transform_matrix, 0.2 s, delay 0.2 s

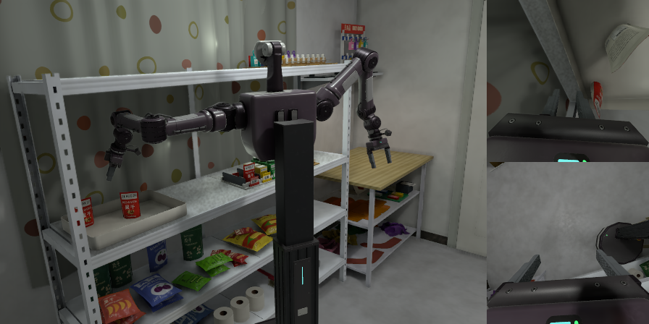R 72 -590 126, -29 -10 -95, -20 98 -4, 110. L 332 701 183, 20 39 -90, -98 0 -22, 32. Base. Camera -1351 656 633, 91 -32 -26, -35 -94 -5
right matrix: -0.937 -0.201 -0.285 0.072 -0.181 0.979 -0.096 -0.590 0.298 -0.038 -0.954 0.126; gripper: 0.110
left matrix: 0.085 -0.975 0.204 0.332 -0.923 0.000 0.386 0.701 -0.376 -0.221 -0.900 0.183; gripper: 0.032
base: 0.000 0.000 0.000

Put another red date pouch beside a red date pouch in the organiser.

right matrix: -0.937 -0.201 -0.285 0.072 -0.181 0.979 -0.095 -0.590 0.299 -0.038 -0.954 0.126
left matrix: 0.376 -0.917 0.135 0.277 -0.837 -0.273 0.473 0.768 -0.397 -0.291 -0.871 0.184
